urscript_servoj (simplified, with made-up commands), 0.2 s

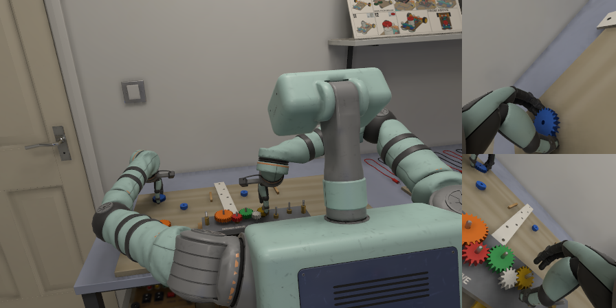R joints 124 34 -84 111 -144 111 -104, 480 47 914, 0 0 -100, 99 -12 0, 44, tips 13 11 105, 20 68 105, 6 68 106. L joints 78 62 -44 63 87 -73 37, 729 380 850, 0 0 -100, -100 -1 0, 44, tips 13 -10 104, 20 -66 106, 6 -66 105. Torso joints 127. Base. Camera -299 228 1382, 93 -11 -36, -14 -99 -6
right: servoj([2.1619, 0.5859, -1.4700, 1.9406, -2.5171, 1.9298, -1.8103])
right: rq_move(115)
right: set_thumb([0.013, 0.011, 0.105])
right: set_index([0.020, 0.068, 0.105])
right: set_middle([0.006, 0.068, 0.106])
left: servoj([1.3581, 1.0831, -0.7721, 1.0925, 1.5156, -1.2713, 0.6478])
left: rq_move(117)
left: set_thumb([0.013, -0.010, 0.104])
left: set_index([0.020, -0.066, 0.106])
left: set_middle([0.006, -0.066, 0.105])
set_torso([0.127])
set_base([0.000, 0.000, 0.0000])

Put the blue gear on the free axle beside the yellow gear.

right: servoj([2.1744, 0.7415, -1.4329, 2.0389, -2.4765, 1.9282, -1.8836])
right: rq_move(109)
right: set_index([0.020, 0.069, 0.105])
right: set_middle([0.005, 0.069, 0.106])
left: servoj([1.3622, 1.0859, -0.7720, 1.0967, 1.5186, -1.2787, 0.6527])
left: rq_move(129)
left: set_thumb([0.013, -0.013, 0.104])
left: set_index([0.019, -0.064, 0.106])
left: set_middle([0.006, -0.064, 0.105])
set_torso([0.126])
set_base([0.000, 0.000, -0.0001])
